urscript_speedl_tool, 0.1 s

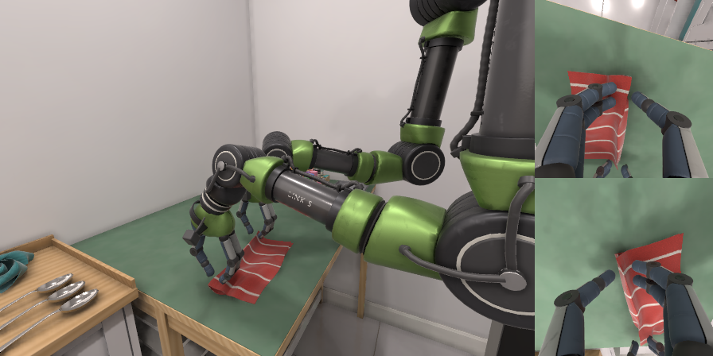R -42 306 628, 0 100 0, 87 0 -50, 23, tips 0 -21 145, 12 19 146, -12 19 146. L -114 307 448, 0 100 0, -93 0 37, 21, tips 0 19 146, 12 -18 147, -12 -18 146. Base. Camera 1127, -1 25 97, 100 4 0

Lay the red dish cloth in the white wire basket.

speedl(in_tool([0.001, -0.005, 0.031, 0.00, 0.00, 0.00]), a=5) # right
rq_move(208) # right
set_thumb([0.000, 0.000, 0.000]) # right
set_index([0.000, 0.000, 0.000]) # right
set_middle([0.000, 0.000, 0.000]) # right
speedl(in_tool([0.000, 0.000, 0.030, 0.00, 0.00, 0.00]), a=5) # left
rq_move(214) # left
set_thumb([0.000, 0.000, 0.000]) # left
set_index([0.000, 0.000, 0.000]) # left
set_middle([0.000, 0.000, 0.000]) # left
set_base([0.000, 0.000, 0.00])
